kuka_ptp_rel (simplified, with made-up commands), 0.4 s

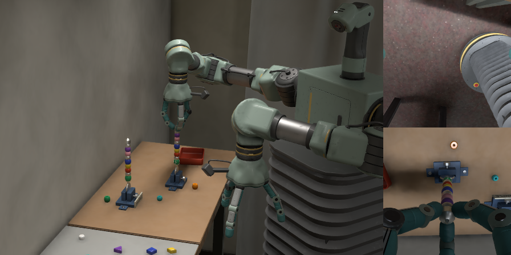R joints 60 80 -38 122 -140 146 148, 339 -430 206, 0 0 -100, 97 25 0, 12, tips 0 -14 145, 12 7 145, -12 7 145. L joints 102 36 -92 101 -117 114 -63, 495 170 202, 0 0 -100, 0 -100 0, 142, tips 0 82 147, 71 -41 147, -71 -41 147. Torso joints 332. Base. Camera 1225 1135 844, -49 -81 -34, -86 51 2

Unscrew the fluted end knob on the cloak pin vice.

R: PTP_REL {A1 6.54, A2 0.93, A3 -7.62, A4 -0.02, A5 3.01, A6 -3.34, A7 -45.35}
R: GRIP(0.0)
R: SET_thumb({thumb_x 0.0, thumb_y 4.6, thumb_z -2.2})
R: SET_index({index_x -5.1, index_y -2.7, index_z -3.7})
R: SET_middle({middle_x 5.1, middle_y -3.0, middle_z -3.8})
